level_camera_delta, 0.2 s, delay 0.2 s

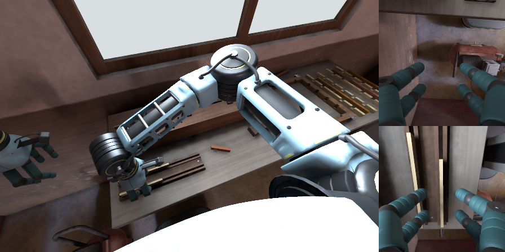R -156 491 122, 0 100 0, 35 0 -94, 39, tips 19 -28 131, 19 27 131, -19 27 131, -19 -27 131. L -419 409 145, 0 100 0, 40 0 -92, 49, tips 19 33 131, 19 -32 131, -19 -32 131, -19 32 131. Base. Head -20 54. Camera 570, 0 81 58, 100 0 0

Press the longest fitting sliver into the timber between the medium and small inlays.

R499522501500499500481t500509500i500492500m500491500r500505500 L500500500500500500501t500500500i500499500m500499500r500500500 B500500500 E500500
